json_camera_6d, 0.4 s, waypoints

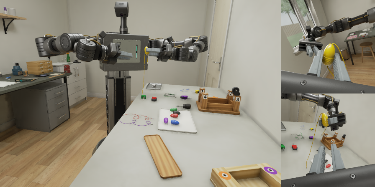R -59 -180 835, 80 -1 59, 57 -30 -77, 15. L 36 -224 920, -97 -1 -26, -25 29 92, 23. Base. Camera 406, 3 -96 -28
{"right": {"position": [-0.059, -0.180, 0.835], "rotation": [-0.183, -0.954, 0.239, 0.566, -0.301, -0.768], "gripper": 0.015}, "left": {"position": [0.036, -0.224, 0.920], "rotation": [-0.062, -0.958, 0.280, -0.254, 0.287, 0.924], "gripper": 0.023}, "base": [0.000, 0.000, 0.000]}

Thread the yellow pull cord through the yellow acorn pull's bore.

{"right": {"position": [-0.058, -0.180, 0.836], "rotation": [-0.184, -0.953, 0.239, 0.566, -0.301, -0.768], "gripper": 0.015}, "left": {"position": [0.036, -0.224, 0.920], "rotation": [-0.062, -0.958, 0.280, -0.255, 0.287, 0.924], "gripper": 0.000}, "base": [0.000, 0.000, 0.000]}
